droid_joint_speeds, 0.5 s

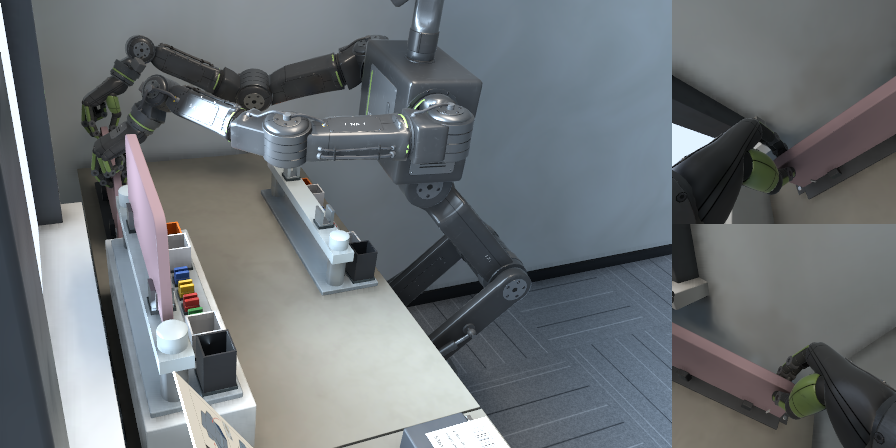R joints 65 15 -10 50 34 -78 -2, 703 -246 166, -3 24 -97, 99 10 0, 10, tips 15 33 124, 24 57 126, 7 58 125, -9 41 57, -21 40 52. L joints 87 -2 -82 46 51 -72 57, 679 -18 165, 0 1 -100, -99 -11 0, 10, tips 14 -33 124, 20 -58 126, 8 -58 125, -9 -40 59, -21 -39 53. Torso joints 357. Base. Camera 641 1282 879, -29 -80 -53, -95 28 10

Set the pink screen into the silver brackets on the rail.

[0.09, 0.00, 0.00, -0.01, 0.00, -0.07, 0.02, 1.00, 0.000, 0.000, 0.000, 0.000, 0.000, 0.000, 0.000, 0.000, 0.000, -0.001, 0.005, -0.003, -0.001, 0.003, -0.001, 0.07, -0.02, 0.05, -0.03, 0.03, -0.06, -0.06, 1.00, 0.000, 0.000, 0.000, 0.000, 0.000, 0.000, 0.000, 0.000, 0.000, -0.002, -0.001, -0.001, -0.001, -0.002, -0.002, 0.000, 0.000, 0.000, 0.000]
